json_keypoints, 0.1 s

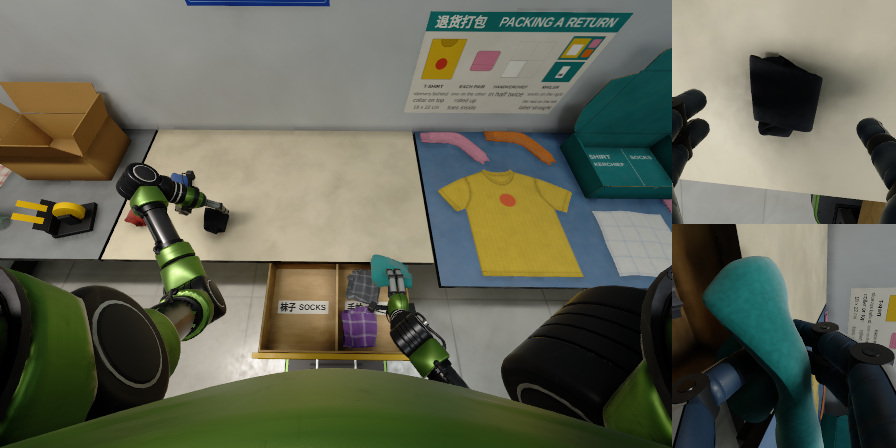R 342 -172 860, 94 0 -34, 34 0 94, 10, tips 0 -15 146, 12 11 148, -12 12 147. L 547 431 908, 24 6 -97, 0 -100 -6, 110, tips 0 64 146, 12 -63 147, -12 -63 146. Base. Head 0 62. Camera 96 1 1665, 47 0 -88, 0 -100 0
{"right": {"points": [228.8, -171.9, 901.7, 336.5, -171.9, 846.6, 346.6, -172.0, 874.3], "thumb": [0.0, -15.4, 145.9], "index": [11.5, 10.5, 147.6], "middle": [-11.5, 12.2, 147.2]}, "left": {"points": [518.8, 423.7, 1024.8, 547.0, 366.2, 904.4, 547.3, 495.5, 912.4], "thumb": [0.0, 63.7, 145.8], "index": [11.5, -62.8, 146.6], "middle": [-11.5, -63.0, 146.4]}, "base": [0.0, 0.0, 0.000], "head": [0.000, 1.084]}

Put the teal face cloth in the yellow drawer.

{"right": {"points": [214.1, -164.4, 905.4, 323.3, -169.4, 854.9, 330.1, -169.7, 873.7], "thumb": [0.0, -2.3, 140.9], "index": [11.5, -0.3, 143.5], "middle": [-11.5, 2.0, 143.5]}, "left": {"points": [518.8, 423.8, 1024.7, 547.0, 366.2, 904.3, 547.3, 495.7, 912.3], "thumb": [0.0, 63.9, 145.8], "index": [11.5, -63.3, 146.6], "middle": [-11.5, -62.5, 147.0]}, "base": [-0.1, -0.1, 0.000], "head": [0.003, 1.083]}
